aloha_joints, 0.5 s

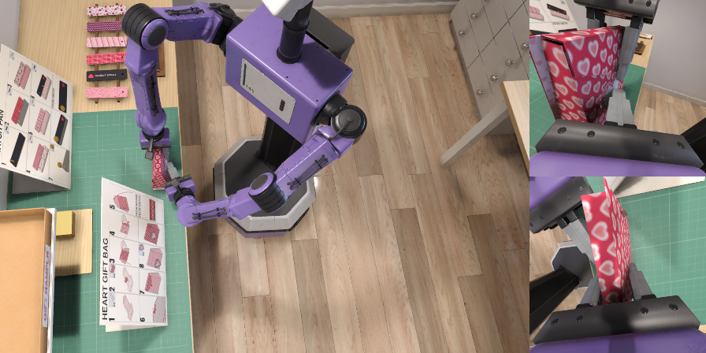R joints 132 7 4 124 -9 -2 139, 409 -211 84, 12 13 -98, 75 -67 0, 40. L joints 77 -6 37 55 56 -67 57, 407 -161 52, -40 -88 -27, -91 42 -4, 0. Torso joints 826. Base. Camera 758 391 1638, -32 -17 -93, -65 75 9
[1.344, -0.104, 0.646, 0.965, 0.976, -1.164, 0.995, 0.00, 2.304, 0.123, 0.077, 2.158, -0.157, -0.041, 2.430, 0.43, 0.826, 0.000, 0.000, 0.000]

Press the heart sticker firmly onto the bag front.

[1.380, -0.055, 0.645, 0.985, 0.974, -1.204, 1.018, 0.00, 2.300, 0.123, 0.078, 2.157, -0.159, -0.043, 2.427, 0.38, 0.826, 0.000, 0.000, 0.000]
